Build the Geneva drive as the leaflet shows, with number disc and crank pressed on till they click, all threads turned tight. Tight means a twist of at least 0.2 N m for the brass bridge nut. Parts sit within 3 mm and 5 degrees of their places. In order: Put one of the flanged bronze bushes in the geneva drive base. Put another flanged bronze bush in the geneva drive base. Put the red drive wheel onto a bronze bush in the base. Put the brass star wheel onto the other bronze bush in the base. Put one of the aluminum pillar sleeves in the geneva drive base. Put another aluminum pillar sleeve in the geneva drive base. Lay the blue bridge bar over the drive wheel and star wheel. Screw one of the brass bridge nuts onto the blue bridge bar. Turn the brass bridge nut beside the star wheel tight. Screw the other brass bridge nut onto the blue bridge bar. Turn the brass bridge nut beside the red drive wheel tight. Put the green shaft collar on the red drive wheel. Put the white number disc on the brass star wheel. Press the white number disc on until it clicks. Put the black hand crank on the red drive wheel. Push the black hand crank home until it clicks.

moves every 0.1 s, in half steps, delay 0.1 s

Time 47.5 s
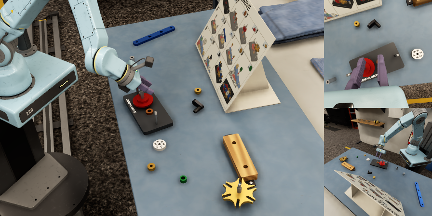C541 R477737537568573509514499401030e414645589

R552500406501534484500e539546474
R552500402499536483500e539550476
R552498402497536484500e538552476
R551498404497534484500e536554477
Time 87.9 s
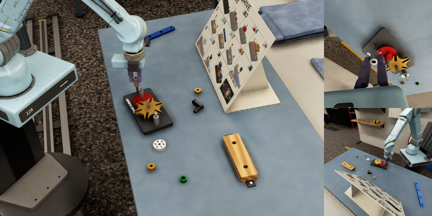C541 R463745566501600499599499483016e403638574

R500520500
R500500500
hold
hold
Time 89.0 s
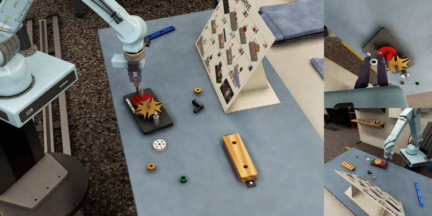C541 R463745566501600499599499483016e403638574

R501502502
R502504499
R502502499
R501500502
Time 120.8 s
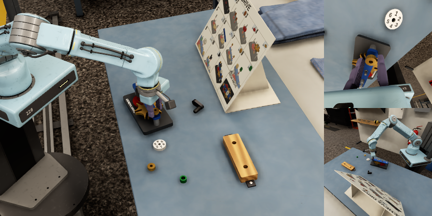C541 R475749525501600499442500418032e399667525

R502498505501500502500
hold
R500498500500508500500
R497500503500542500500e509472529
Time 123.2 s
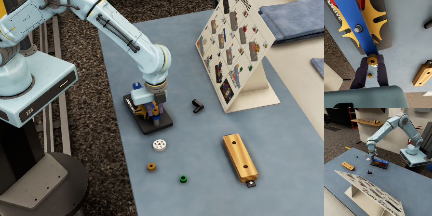C541 R480748528500600499599500517022e417656560

R498502495500614500500
R495502494500616500500
R493502494500614500500
R491502495500616500500e513506525
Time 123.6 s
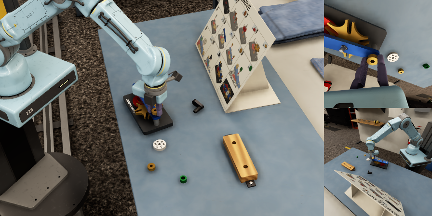C541 R479748526500600499576500435022e421657567

R492502497500614500500
R490502498500618500500
R489504500500616500500
R490504502500612500500
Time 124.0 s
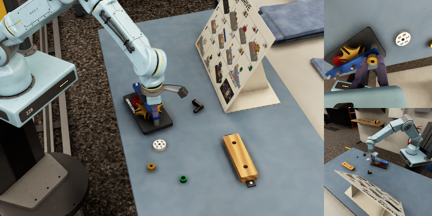C541 R477748525500600500499500400022e424659573

R488504503500614500500
R489504505500612500500
R493504503500576500500
R496502500499530503500
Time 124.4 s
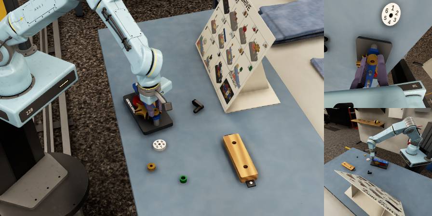C541 R475748526501600500426500433022e428662582

hold
R497502499500500500500
hold
hold
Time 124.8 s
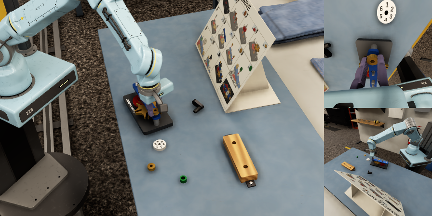C541 R475748526500600500421500438022e428662584

R498502496500498500510
R498502496500498500509
hold
R499502503
R499502498501482502500
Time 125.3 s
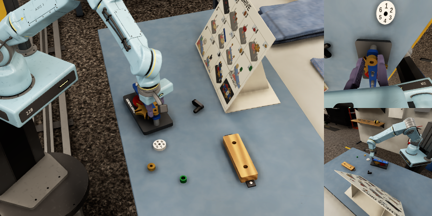C541 R475748526500600500422500438031e428663584

R503500492500436500500
R507500486500400500500
R511498491500388500500
R514500496500386500500
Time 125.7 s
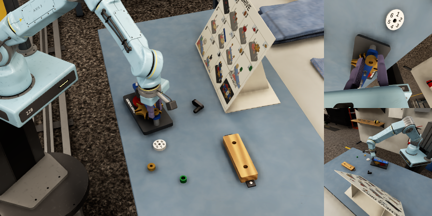C541 R475749524500600500455500411031e426661579

R515500500500384500500
R517498503502384499500
R517500508502384499500
R511500510500384500500
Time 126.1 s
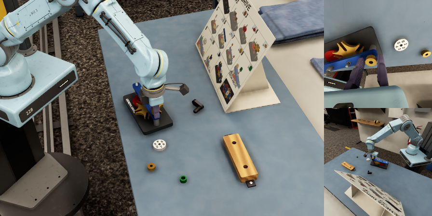C541 R479749524500600500539500408031e423659570

R510500513500386500500
R508498514502386499500
R504500514502384499500
R500500515500384500500
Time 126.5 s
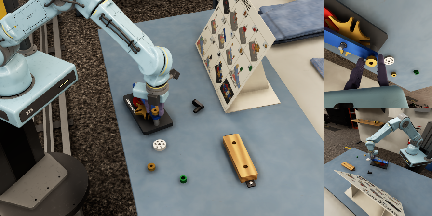C541 R481749527500600500596500471031e420658564

R497500517500388500500
R494500516500384500500
R490500511500384500500
R489500509500386500500e475492465
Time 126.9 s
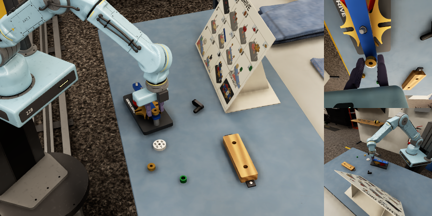C541 R480749530500600500583500555031e416656559

R486500508500388500500
R485498505502388499500
R484500503502386499500
R485500496500386500500
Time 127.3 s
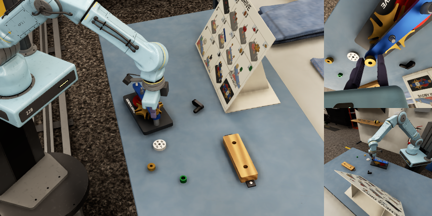C541 R477749532500600500511500599031e411654551

R487500495500390500500
R488500492500392500500
R489500490500394500500
R492500488502396499500
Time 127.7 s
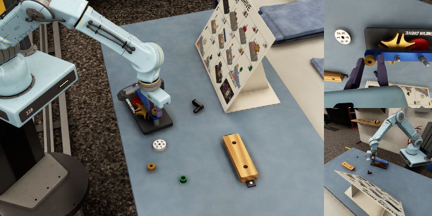C541 R474749531500600499432500574031e406655544

R494500487502394499500
R496500486500396500500
R501500487500400500500
R504500485500400500500e487524462
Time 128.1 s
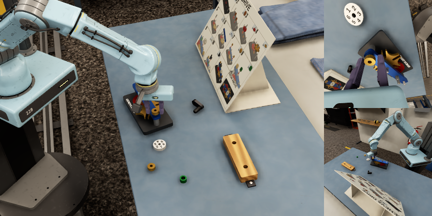C541 R473749528500600500400500503031e403657538

R505502487502400499500e481542443
R508500488502396499500e477560429
R508498490500412500500e481560438
R505498496500454500500e491536467
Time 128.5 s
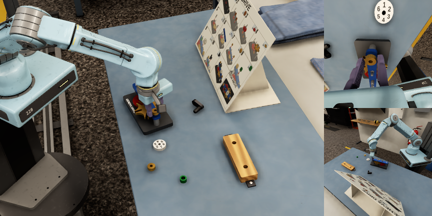C541 R474749525500600500427500432031e399666526

R502500499500488500500
hold
hold
hold
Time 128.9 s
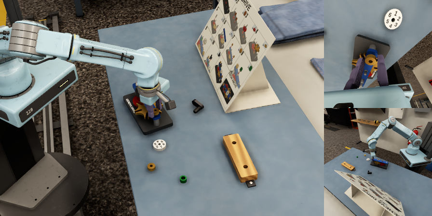C541 R475749525500600500442500418031e398670522

R502500504500500500469
R504502505
hold
R500502500500508500500
R495502504500546500500e510466531
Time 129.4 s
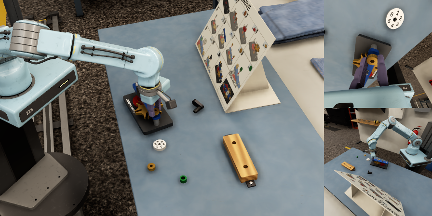C541 R475749525500600500442500418023e398670522

R493504508500588500500e521438565
R493504510501606502500e527436580
R494502511501608502500e523456564
R496502511499604503500
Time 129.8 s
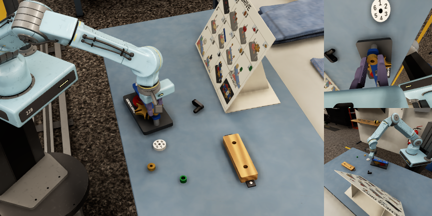C541 R474748527500600500408501460023e402660533

R499502512499606503500
R499504512499604503500
R500504511501608502500
R502504510501608502500
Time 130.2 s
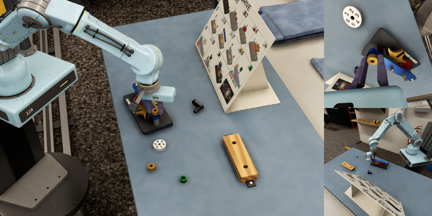C541 R475748529501600500407501537023e405656541

R504504509501608502500
R506504508501610502500
R507504506502614504500
R509504505502616504500
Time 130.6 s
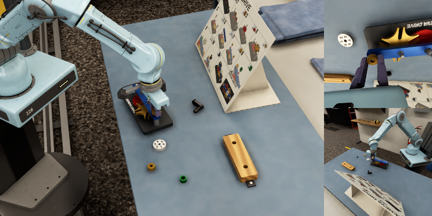C541 R476748530501600499463501593023e409654549

R508504503501616502500
R509504500501616502500
R508504499501616502500
R506504495501618502500
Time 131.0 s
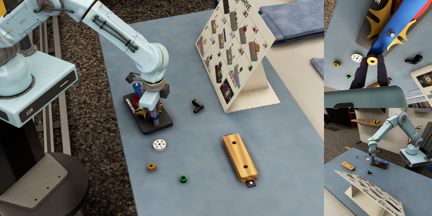C541 R479748530501600499547500588023e414655556

R504504494503616501500
R503506492503618501500
R501506493503618501500
R499506492501616502500
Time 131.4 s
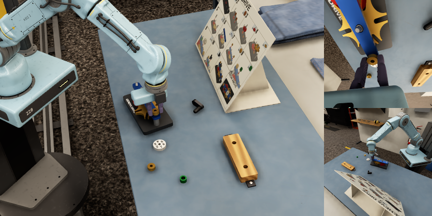C541 R480748528500600499598500520023e418656563

R497506493501616502500
R494506492501616502500e515508524
R492506493501616502500
R491506495501616502500
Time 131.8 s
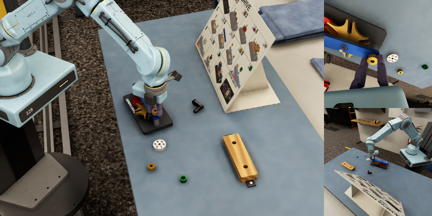C541 R479748526500600499578499438023e422658568

R489506496500618500500
R488506499500618500500
R487506501501614502500
R488506503501614502500
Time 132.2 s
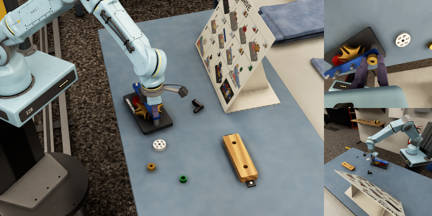C541 R477748525500600500501500400023e425660576

R489506505501616502500
R489506505499604503500
R495506502498560501500
hold
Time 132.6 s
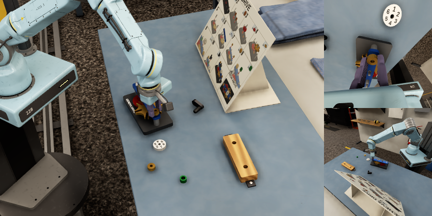C541 R475748526500600500427501431023e429663584

hold
R500500500500500500500
hold
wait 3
R500500500500500500510
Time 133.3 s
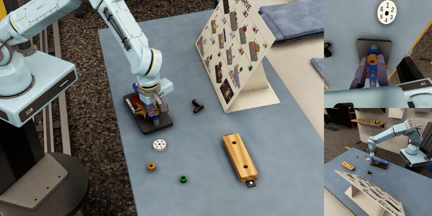C541 R475748526501600500422500437023e429664585

R500500500500500500509
hold
hold
R500502496500474500500
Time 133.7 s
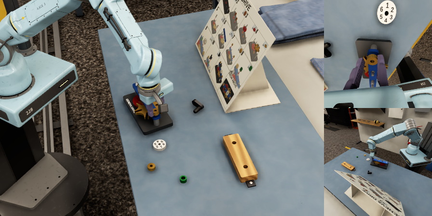C541 R475748526501600500422500437032e429664585

R502504490500428500500
R507504486500396500500
R511502491500386500500
R514500498500386500500
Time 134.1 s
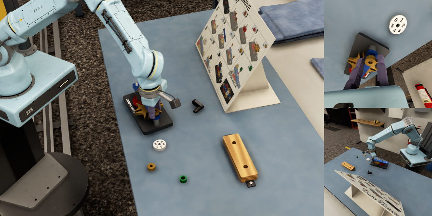C541 R476749524500600500469500405032e427662580

R516498501500384500500
R515500504500386500500
R514500507502386499500
R511500510502386499500
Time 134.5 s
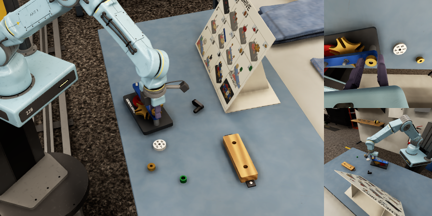C541 R479749525500600500553500415032e424660572

R510500513500384500500
R507500515500386500500
R503500516500384500500
R500500515500384500500
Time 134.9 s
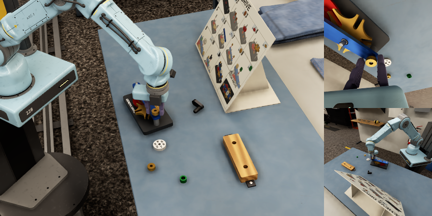C541 R481749527500600500599500487032e421658565

R497500517500388500500
R493500514502386499500
R490500511502386499500
R489500509500386500500
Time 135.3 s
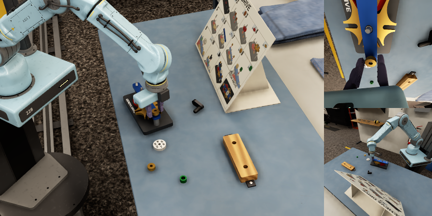C541 R480749530500600500574500568032e417656560

R486500508500386500500
R485498505500384500500
R484500499500388500500
R486500498502388499500
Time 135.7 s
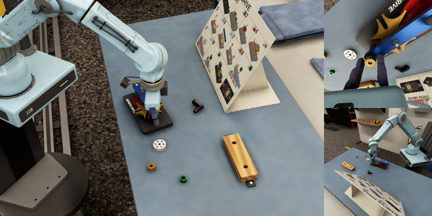C541 R477749532500600500495500600032e412654553

R487500495502390499500
R487500491499390498500
R489500490499394498500
R492500488502394499500
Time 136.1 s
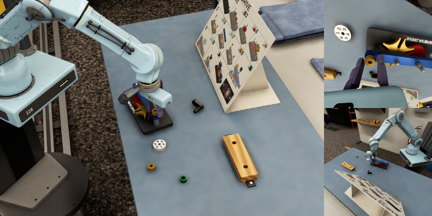C541 R474749530500600499422500563032e407654546

R496500486502396499500
R498500486500396500500
R501500487500400500500
R503500488500400500500e489522466
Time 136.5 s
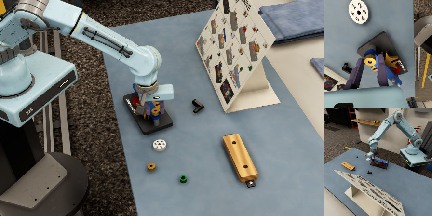C541 R473749528500600500401500489032e404657539

R505500487500398500500e483536448
R509500487500392500500e479556430
R508500490500422500500e483550444
R504500494500466500500
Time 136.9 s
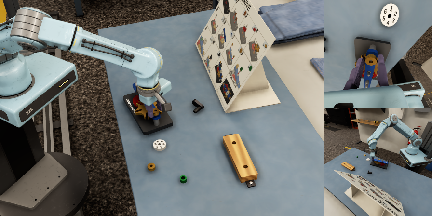C541 R475749525500600500436500423032e400665528

hold
hold
hold
hold
R502500505502500499468
